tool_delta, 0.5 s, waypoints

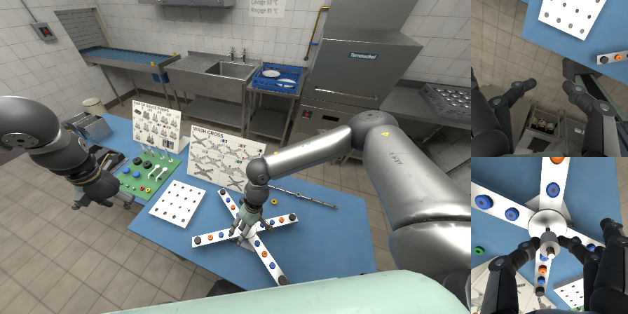R 53 656 235, -5 100 -6, -71 -7 -70, 21, tips 0 -21 145, 23 79 145, 0 18 147, -23 79 145. L -355 445 217, -9 100 1, 99 9 -6, 38, tips 0 29 145, 23 -102 129, 0 -27 146, -23 -102 130. Base. Head -7 47. Camera 779, 0 73 68, 100 0 0

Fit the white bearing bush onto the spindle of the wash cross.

R500498531500500500485t500509497i500500500m500485495r500500500 L500500500t500500500i500500500m500500500r500498499 B500500500
